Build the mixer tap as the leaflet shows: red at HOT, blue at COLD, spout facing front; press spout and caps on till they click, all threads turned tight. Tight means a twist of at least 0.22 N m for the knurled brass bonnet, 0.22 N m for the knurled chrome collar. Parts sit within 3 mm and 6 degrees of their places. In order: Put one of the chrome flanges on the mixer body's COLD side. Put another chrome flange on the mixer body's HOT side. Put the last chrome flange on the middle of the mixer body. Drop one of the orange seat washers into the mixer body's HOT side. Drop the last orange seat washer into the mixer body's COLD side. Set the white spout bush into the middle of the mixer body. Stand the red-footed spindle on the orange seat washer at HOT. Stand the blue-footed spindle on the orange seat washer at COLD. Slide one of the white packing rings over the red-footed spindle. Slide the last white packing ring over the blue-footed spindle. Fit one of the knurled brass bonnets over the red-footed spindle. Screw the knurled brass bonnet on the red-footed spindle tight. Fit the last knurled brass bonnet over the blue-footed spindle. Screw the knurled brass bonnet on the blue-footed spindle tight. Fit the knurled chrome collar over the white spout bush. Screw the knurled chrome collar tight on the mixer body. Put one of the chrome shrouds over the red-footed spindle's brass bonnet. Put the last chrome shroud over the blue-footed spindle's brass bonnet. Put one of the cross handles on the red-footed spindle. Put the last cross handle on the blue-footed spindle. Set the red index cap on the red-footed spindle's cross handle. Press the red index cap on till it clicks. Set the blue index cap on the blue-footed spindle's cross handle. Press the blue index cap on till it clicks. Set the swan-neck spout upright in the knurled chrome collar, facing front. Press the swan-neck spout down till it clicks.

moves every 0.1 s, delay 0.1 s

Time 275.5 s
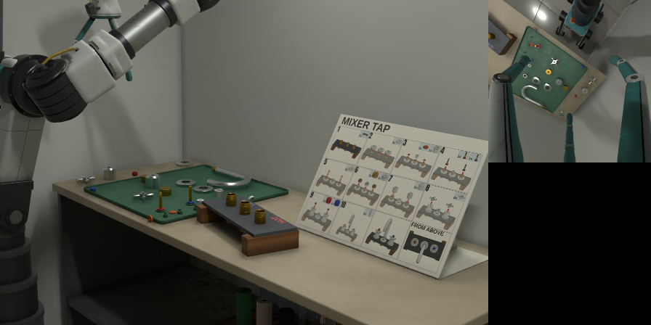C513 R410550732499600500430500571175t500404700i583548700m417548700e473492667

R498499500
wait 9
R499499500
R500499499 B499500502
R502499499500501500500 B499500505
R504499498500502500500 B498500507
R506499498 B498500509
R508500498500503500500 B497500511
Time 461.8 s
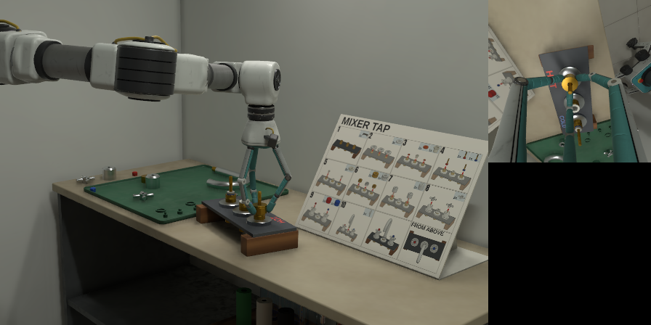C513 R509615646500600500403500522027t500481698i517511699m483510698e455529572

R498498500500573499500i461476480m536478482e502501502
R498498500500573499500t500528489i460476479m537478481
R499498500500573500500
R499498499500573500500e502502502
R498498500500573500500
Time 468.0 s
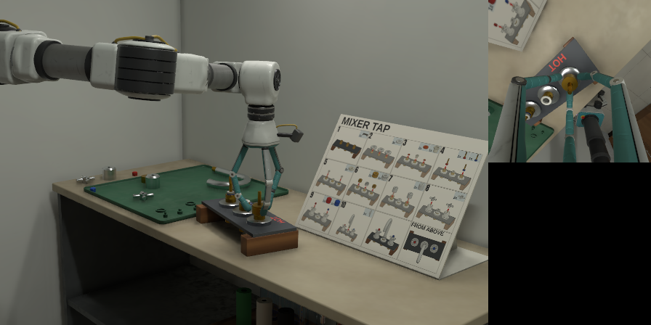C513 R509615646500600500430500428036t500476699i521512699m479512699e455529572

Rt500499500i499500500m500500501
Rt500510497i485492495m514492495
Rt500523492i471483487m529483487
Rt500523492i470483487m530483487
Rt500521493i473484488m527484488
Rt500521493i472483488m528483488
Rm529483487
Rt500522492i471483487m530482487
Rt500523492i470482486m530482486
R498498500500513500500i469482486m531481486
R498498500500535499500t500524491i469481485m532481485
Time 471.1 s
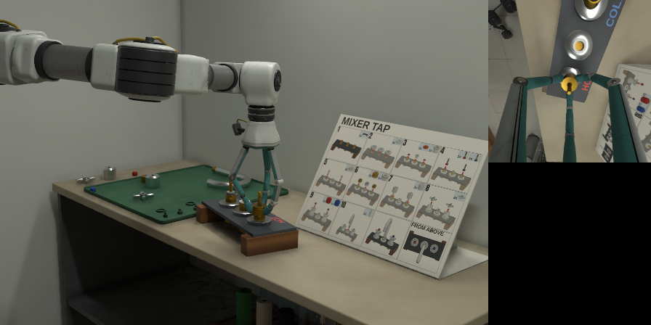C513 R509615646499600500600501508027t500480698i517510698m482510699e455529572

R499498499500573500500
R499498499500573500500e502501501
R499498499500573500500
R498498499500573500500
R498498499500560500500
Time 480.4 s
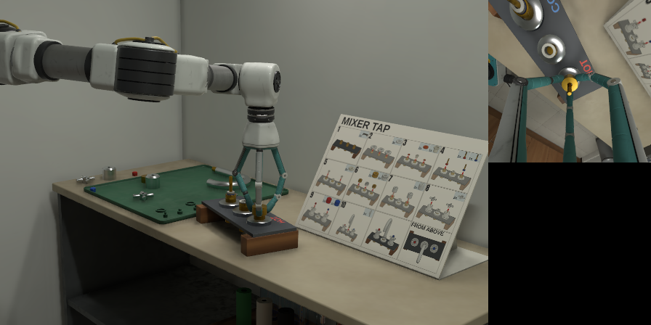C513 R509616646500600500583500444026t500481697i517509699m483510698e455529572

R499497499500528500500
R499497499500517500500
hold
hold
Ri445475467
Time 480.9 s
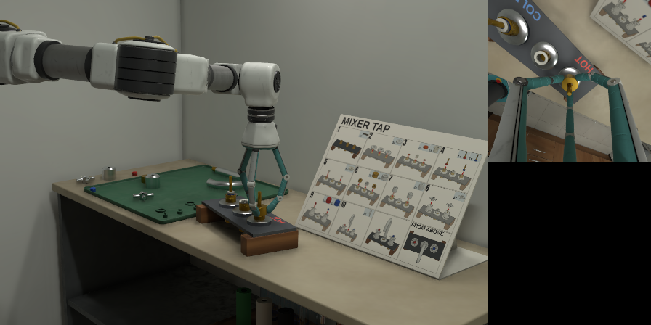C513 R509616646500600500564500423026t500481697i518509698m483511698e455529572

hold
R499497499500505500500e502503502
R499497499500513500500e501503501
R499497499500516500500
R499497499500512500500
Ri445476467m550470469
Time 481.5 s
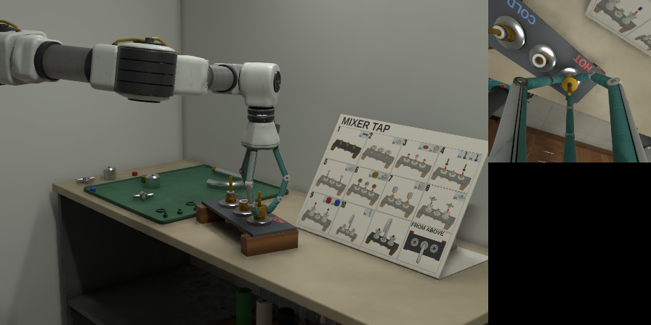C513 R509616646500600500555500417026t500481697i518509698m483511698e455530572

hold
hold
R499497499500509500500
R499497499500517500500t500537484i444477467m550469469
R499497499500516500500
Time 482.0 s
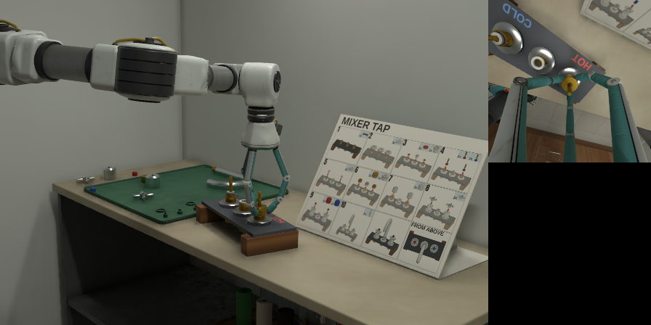C513 R509616646500600500550500413026t500481697i518509698m483511698e455529572

R499497499500510500500
hold
hold
Ri443478466m549468468
hold
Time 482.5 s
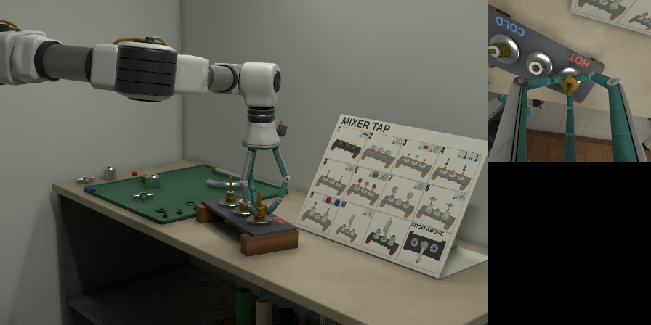C513 R509616646500600500537500407026t500481697i518509699m483512698e455529572

R499497499501509500500
R499497499500524500500
R499497499500530500500e501503500
R499497499500523500500i443479466
hold
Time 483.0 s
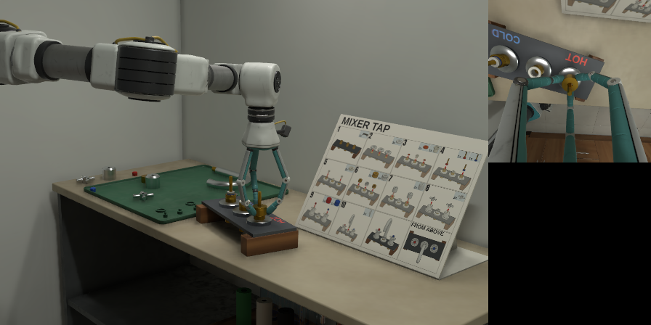C513 R509616646500600500519500402026t500481697i518509698m484512698e455529572

Ri442480466m548466468
hold
hold
Rt500519494i469488487m526481488
Rt500501500i500500501m501500500
Rt500499500i501501500m499500500
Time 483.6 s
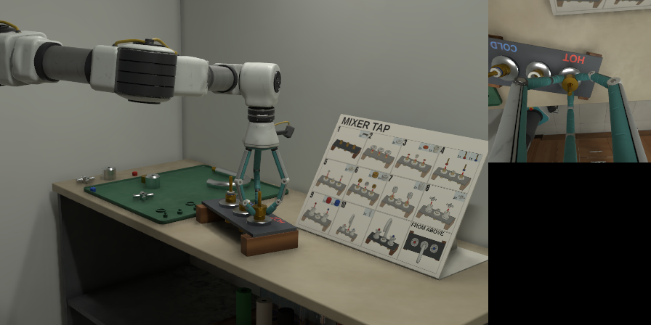C513 R509616646500600500510500401027t500481697i518508699m484512698e455530572

Rt500499500i501501500m499501500
Rt500499499i500501499m499500499
Rt500499500i501502500m499501500
Rt500494500i504504500m494502500
Rt500492501i505504500m494501500
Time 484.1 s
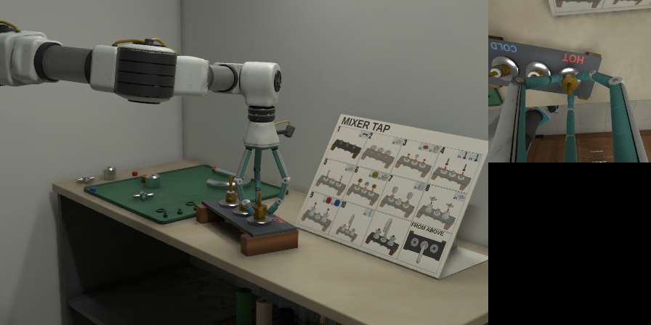C513 R509616646500600500509500400034t500477698i521510699m481514699e455530572

Rt500494501i504503500m495500500
Rt500499501i501502500
Rm499500501
hold
R498492500
R498481499
R498466501
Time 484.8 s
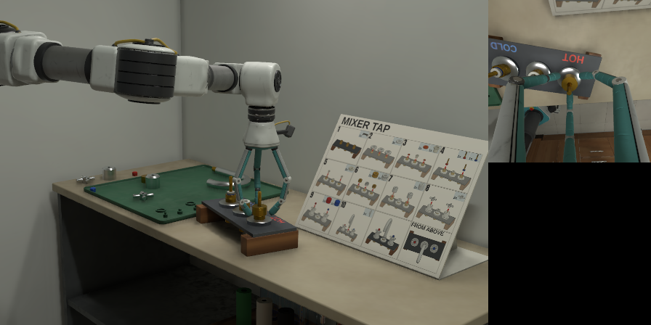C513 R509616646499600500509500400045t500471699i525514699m474515700e455530572

R496454503
R491454513500499500500
R481465527500498500500t500499501
R472479542500493500500
R465490553500487500500
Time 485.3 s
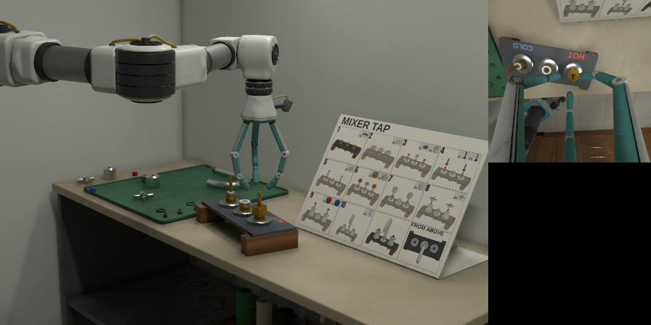C513 R508601648500600501510501400045t500471699i525514699m474515700e456529573

R463495557500481500500
R462498557500478500500
R464499555500476500500
R465500552500475500500
R467501549500475500500
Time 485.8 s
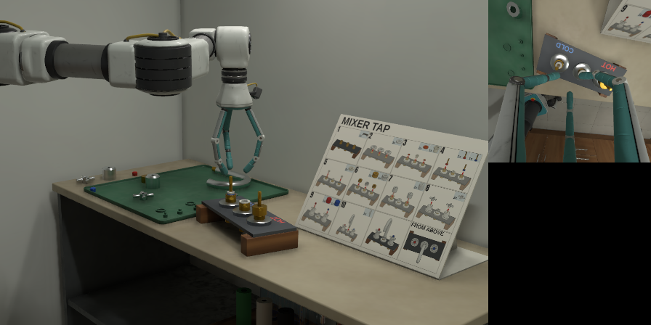C513 R493598673500600500535500406046t500470700i525514699m474515700e462528586

R468504547500475500500
R470506545501475500500
R471508544501475500500e510498537
R472509542501475501500e508497537
R472508542500475500500e507495539
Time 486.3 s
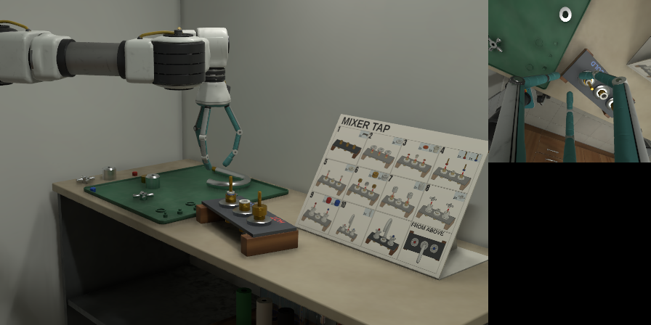C513 R482600691500600500563500423046t500470700i525514699m474515700e467528602

R472509541500475500500
R472508541500475500500
R473508541501475500500
R473508541501475500500
R472509541501474500500
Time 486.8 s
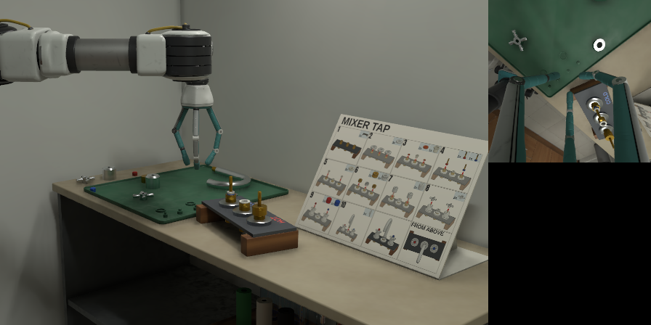C513 R471604709500600499587500450046t500470700i525514699m474515700e469526619

R472509541500475500500
R472509542500475500500
R472509542500475500500
R471509543501475500500
R470509544501475500500e490502545
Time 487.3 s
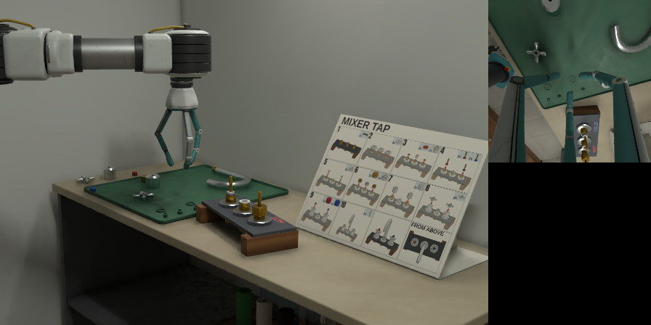C513 R458609728500600499599500488046t500470700i525514699m474515700e468527638

R469510546501475500500
R468510548500475500500
R467510551500475500500
R465511554501475500500
R463513556501476500500
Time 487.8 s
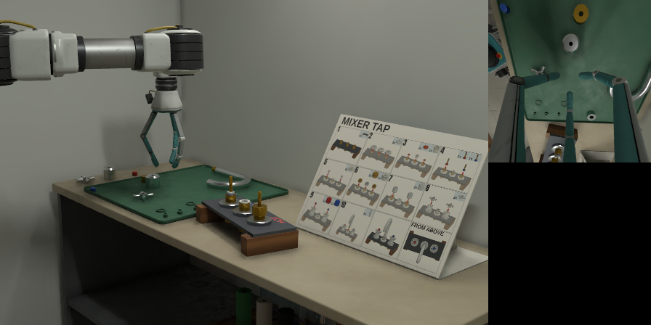C513 R446614748499600499597501525046t500470700i525514699m474515700e462529659

R461513558501479500500e465508559
R464514554501485499500
R469515546501491499500
R478514531
R488508517
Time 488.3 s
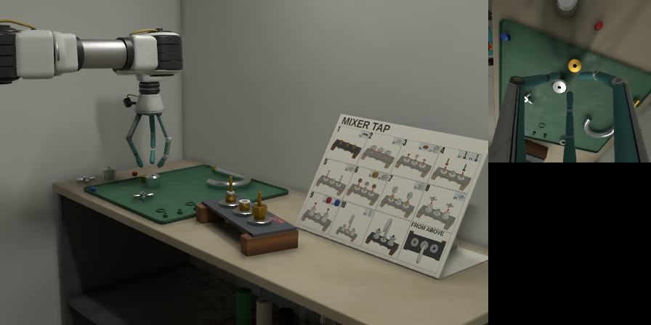C513 R432620771500600499587501550046t500470700i525514699m474515700e449532682

hold
hold
hold
hold
hold
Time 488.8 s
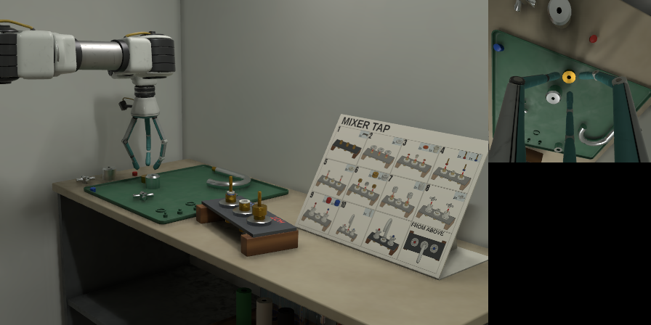C513 R429622776500600500586500551046t500470700i525514699m474515700e445534686

hold
R499499498
hold
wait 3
R498509499
R497519500
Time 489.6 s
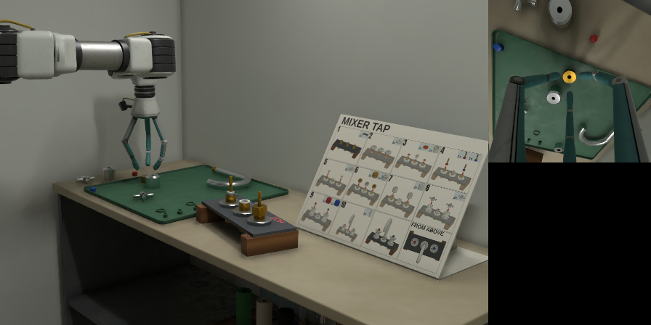C513 R429623775500600500586500551046t500470700i525514699m474515700e446534686

R497526500
R498523500
R498515500
hold
hold
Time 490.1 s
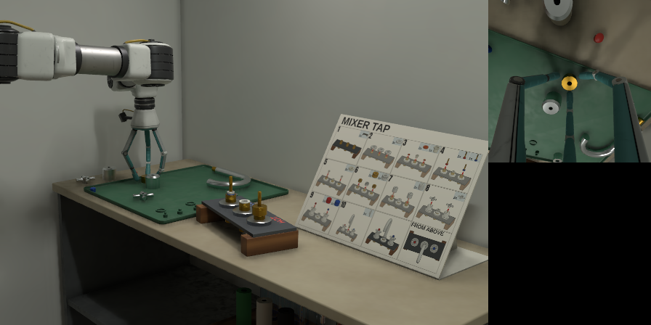C513 R429631776500600500586500551046t500470700i525514699m474515700e444539687

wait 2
Rt500507500i496498501m505497500
Ri492495501
Rt500507499i496498500m505497499
Rt500505500i495497500m505497500
Rt500504499i496498499m503498499
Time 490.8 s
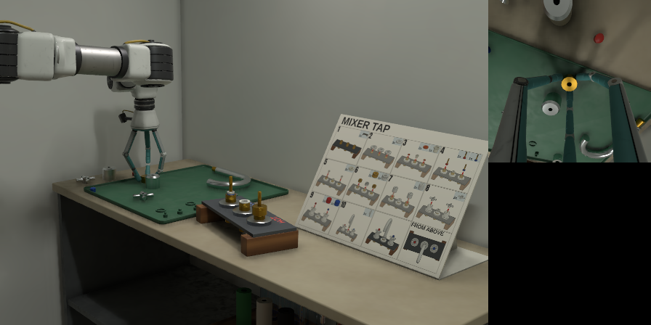C513 R429632776500600500586500551033t500477700i519511700m479512700e444539687

Rt500508497i490495497m509494497
R499499499t500512496i486492495m514491495
Rm515491495
R499492499
R499481499i487492495e501490501
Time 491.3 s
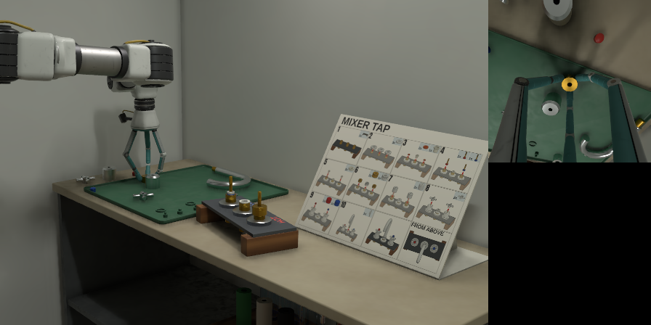C513 R429632776500600500586500551029t500480699i517510699m481512699e444539687

R502469494e507483495
R508460485500499500500m514490495
R517461471500492500500
R527467458500481500500t500511497i486492495m515490495
R533476448499469500500t500513496i484491494m517489493
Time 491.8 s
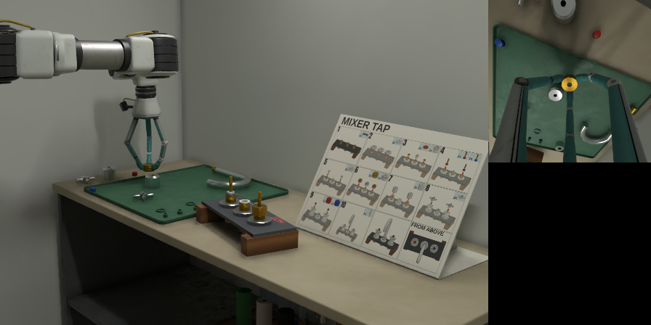C513 R431621772500600500585500553028t500480699i517510699m481512699e449533682

R536481444499458500500t500515495i482490493m520487492e533490445
R536484443499451500500i481489493e529491445
R536485443499446500500t500515495e526492443
R535485444499443500500e522493444
R534485446499441500500e518495447
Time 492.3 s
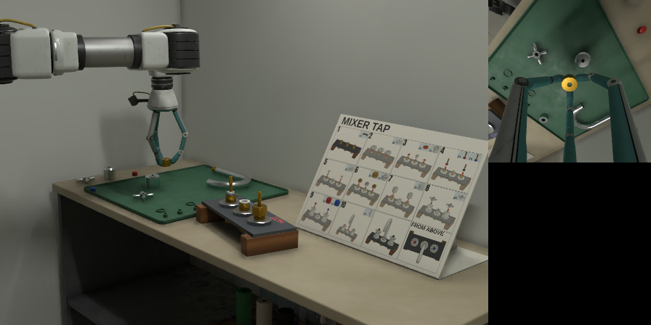C513 R446613750500600500542499591028t500481699i517510699m481512699e462528659

R532486448499441500500e515497446
R532485450499441500500e512497447
R531486450499441500500e509498448
R532485450499441500500e506499450
R532485449499441500500e504498449
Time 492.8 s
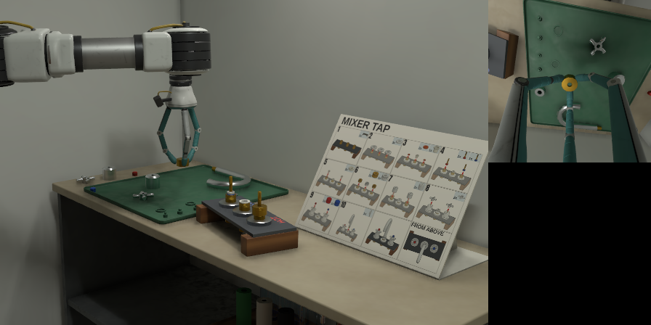C513 R460607728500600500460500592028t500481699i517510699m481512699e469526636

R533486447499441500500
R534486446499442500500
R536485444499443500500
R536484443500447500500
R537483442500453500500
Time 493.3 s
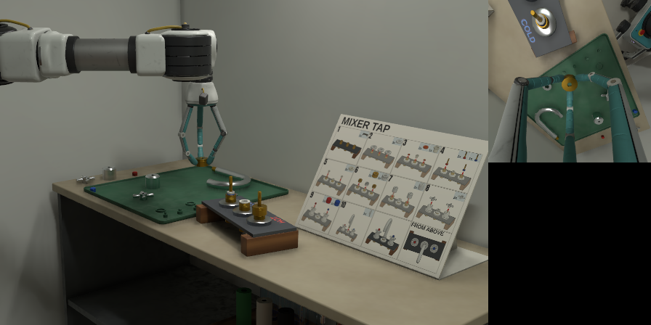C513 R475602706500600500405500531028t500481699i517510699m481512699e469526614

R534485446500463500500
R529487454500476500500
R520490467
R510493481499495499500
R503496492i480489493m520486492
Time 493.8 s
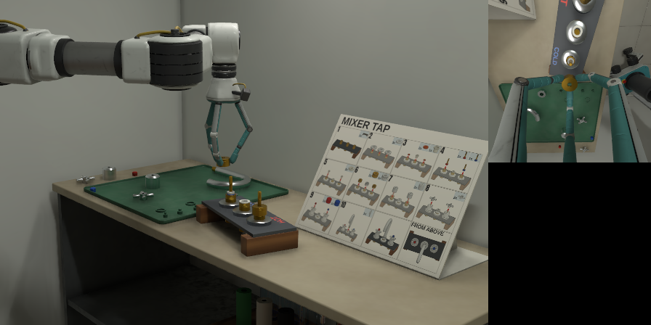C513 R489596685500600501401500483028t500481699i517510699m481512699e466527595

hold
hold
hold
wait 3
R498498501
hold
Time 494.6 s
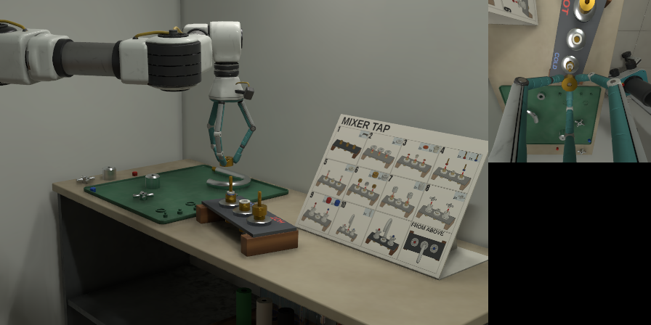C513 R490596683500600500402500481028t500480699i516510699m481511699e465527594

hold
hold
hold
R504506492
R508513486
R509516485
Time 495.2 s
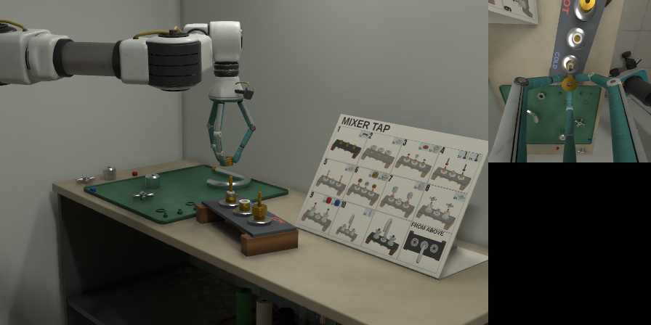C513 R490596683500600500402500481028t500480699i516510699m481511699e465527594

R505513491
R501514497
R498517499t499512497i484491494m518488493
R498517499t499509498i487492496m515490495
R498515499
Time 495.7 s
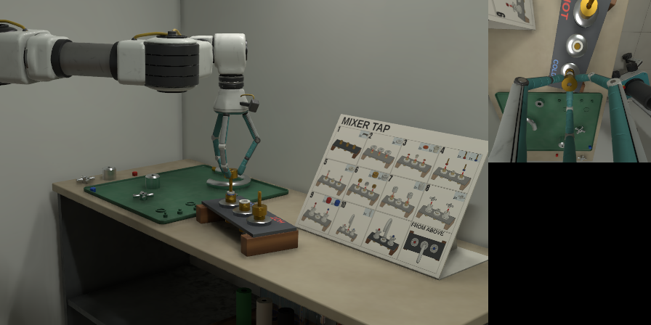C513 R493603680500600500402500481028t500480699i516510699m481511699e465528592

R498517499
R498520500i487493495
R499520500
R499515499
hold
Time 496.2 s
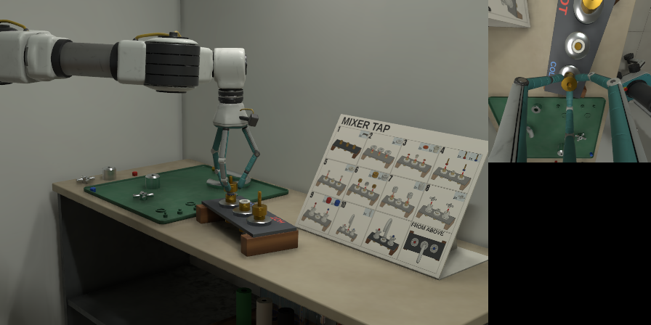C513 R493612679500600500402500481028t500479699i517509699m481511699e465528592

R498502499501500500500
Rt499512497i485491495m516489494
Rt499514496i483490494m518487493
Rt499515496i481489493m520486492
hold
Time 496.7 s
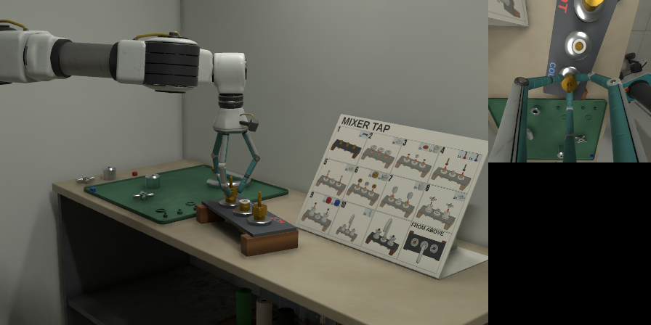C513 R493614679500600500402500482028t500480699i517509699m481511699e465528592

R499500500500513500500t499522492i472484488m529481487
R499500500500535500500t499524492i470484487m530481486
R499500500500555500500m530480486
R498500500500567500500t499524491i467483485m531478484
R499500500500571500500t499524491m531477484
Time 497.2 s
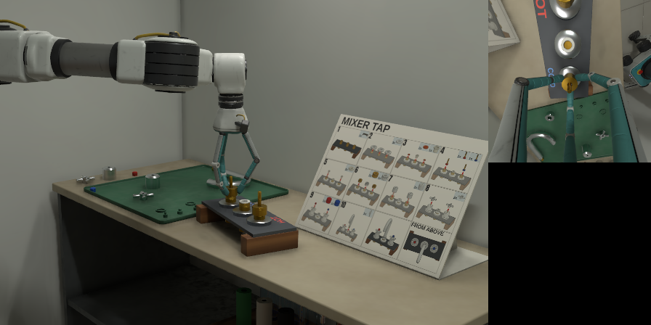C513 R493614679500600500402500521027t500481699i517509699m482512698e465528592

R499500500500572500500t499524491
R499500500500573500500t499526490i464482483m533475483
R499500500500573500500t499527490i463481482m534474482
R500500500500573500500t499528490i462481482m535474482
R500500500500573500500t499529489i462481481m535474481
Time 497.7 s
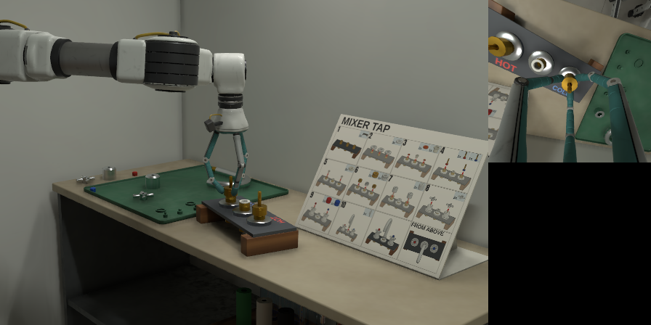C513 R492614680500600500458500591027t500481698i517509699m483512698e465528592

R500500499500573500500
R500500499500573500500
R500500499500573500500
R500500499500573500500
R500500498500573500500
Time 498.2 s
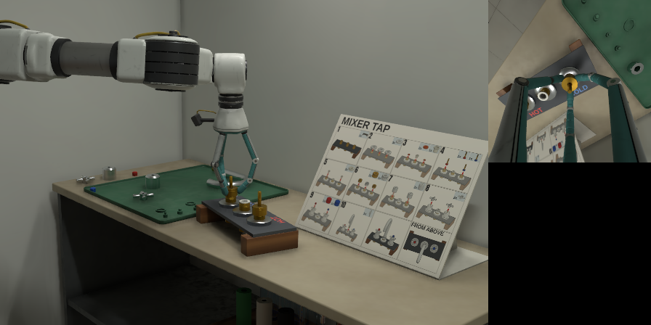C513 R492614680500600500565500576027t500481698i517509699m483512698e465528593

R500500498500573500500i461481481m535473481
R500500498499573500500
R500500498499573500500
R500500498499573500500
R499500497500573499500
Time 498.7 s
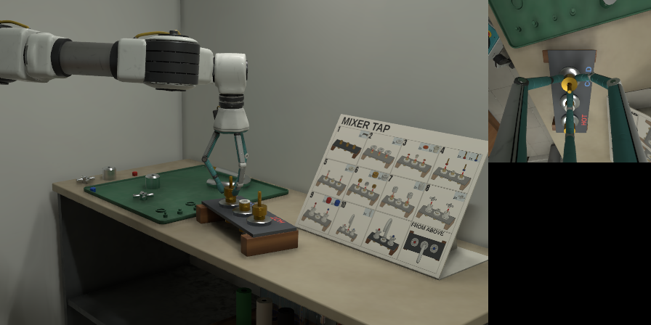C513 R492614680499600500599501483027t500481698i516509699m482511698e465528593

R499500497500573499500
R499500497500572500500
R499500497500560500500e500502501
R498500498500538500500
R498500498499518500500m536473480
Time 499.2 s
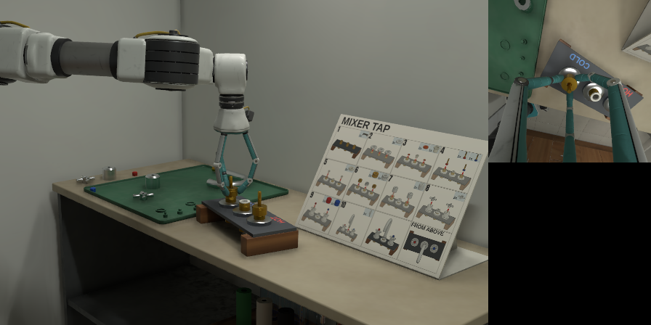C513 R493614680500600501542501409027t500481698i516509698m482511698e465528592

Rm537473480
Rt499530489
hold
Rt500523492i470485487m529479486
R498500498500499500500t500508498i489495497m510492497
R498500498500493500500t500499500i501500500m499500500
R498500498500474500500t500499500i501501500m499501500
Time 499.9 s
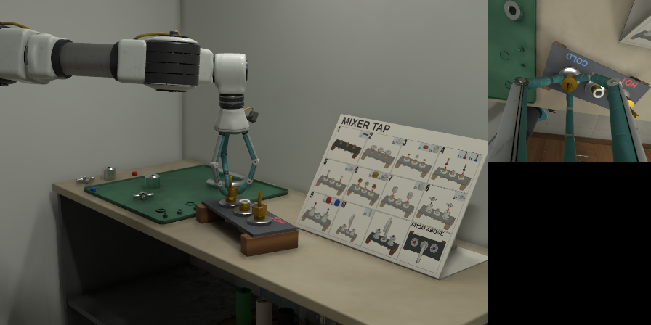C513 R493614680500600500533500406028t500480698i517509699m482511698e465528592

R498500499500451500500t500499500i501501500m499501500
R498499499500435500500t500499500i501501500m499501500
R498498499500428500500t500496500i505503500m496503500
R498498499500426500500t500494500i506503500
R499498500500425500500
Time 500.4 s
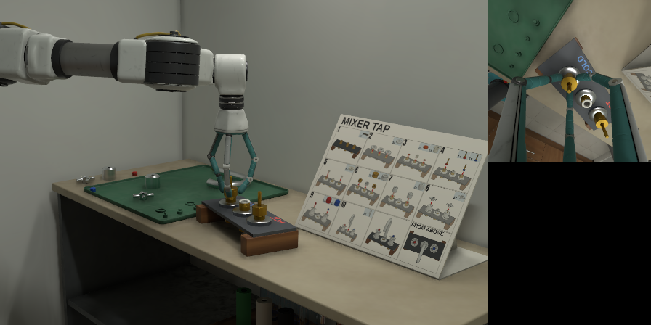C513 R493614680500600500583500445035t500476699i520512699m479513699e465528592

R499499500500425500500m499500501
R499498500500426500500m499500501
R498498499500426500500
R498498499500426500500
R498499499500425500500t500500501
